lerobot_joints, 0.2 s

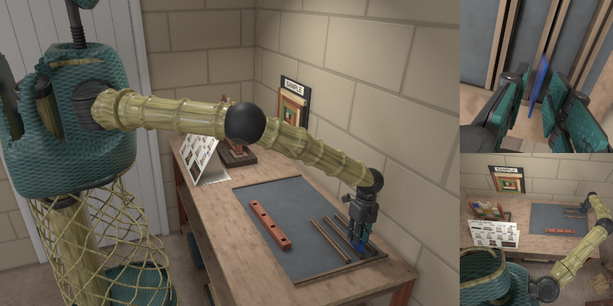R joints 97 47 39 55 -56 -57 -92, 857 -645 882, 0 0 -100, 100 -3 0, 26. Torso joints 788. Base. Camera 125 -1334 1670, 31 84 -44, 94 -35 -2
{"j1.pos": 97.2, "j2.pos": 46.8, "j3.pos": 39.1, "j4.pos": 55.3, "j5.pos": -55.6, "j6.pos": -57.5, "j7.pos": -92.2, "grip.pos": 23, "t1.pos": 788.3, "forward.pos": 0.0, "left.pos": 0.0, "turn_left.pos": 0.0}

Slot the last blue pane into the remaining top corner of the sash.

{"j1.pos": 97.2, "j2.pos": 46.8, "j3.pos": 39.1, "j4.pos": 55.4, "j5.pos": -55.6, "j6.pos": -57.5, "j7.pos": -92.2, "grip.pos": 2, "t1.pos": 788.2, "forward.pos": 0.0, "left.pos": 0.0, "turn_left.pos": 0.0}
